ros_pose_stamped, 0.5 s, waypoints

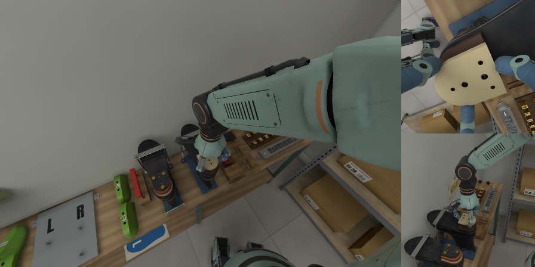R 298 229 1033, 1 0 -100, 93 -36 0, 64, tips 0 -40 146, 35 20 146, -35 19 146. Base. Camera 45 221 1519, 59 9 -80, 14 -99 0
pose: {position: {x: 0.2980, y: 0.2290, z: 1.0326}, orientation: {x: 0.825, y: 0.565, z: 0.003, w: 0.000}}
gripper: {position: 0.0638}
thumb: {thumb_x: 0.0000, thumb_y: -0.0400, thumb_z: 0.1465}
index: {index_x: 0.0345, index_y: 0.0200, index_z: 0.1465}
middle: {middle_x: -0.0347, middle_y: 0.0194, middle_z: 0.1464}
base: {forward: 0.0000, left: 0.0000, turn_left: 0.000}

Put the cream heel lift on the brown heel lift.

pose: {position: {x: 0.2989, y: 0.2296, z: 1.0092}, orientation: {x: 0.825, y: 0.565, z: 0.003, w: 0.000}}
gripper: {position: 0.0492}
thumb: {thumb_x: 0.0000, thumb_y: -0.0347, thumb_z: 0.1453}
index: {index_x: 0.0286, index_y: 0.0157, index_z: 0.1447}
middle: {middle_x: -0.0275, middle_y: 0.0146, middle_z: 0.1449}
base: {forward: -0.0002, left: -0.0001, turn_left: 0.000}
